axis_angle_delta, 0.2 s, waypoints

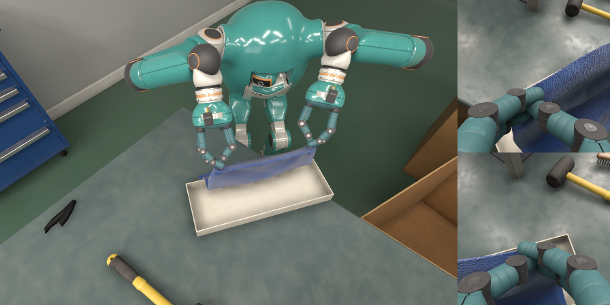R 660 -238 228, 62 6 -78, -1 -100 -8, 0, tips 0 -2 143, 12 -7 142, -12 10 145. L 615 1 230, 58 -27 -77, -38 -93 5, 0, tips 0 1 144, 12 2 145, -12 -11 146. Camera 1039 -243 773, -60 5 -80, 9 100 -1

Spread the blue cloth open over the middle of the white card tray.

right position: 3.3 0.7 -3.8; rotation: -0.93 0.36 -0.05 4.8; gripper: 0.1; thumb: 0.0 2.3 -1.5; index: 0.0 -1.0 -0.6; middle: 0.0 -2.0 -1.0
left position: 3.4 0.7 -3.7; rotation: 0.72 0.36 0.59 4.2; thumb: 0.0 -2.4 -1.7; index: 0.0 1.9 -1.2; middle: 0.0 2.2 -1.1
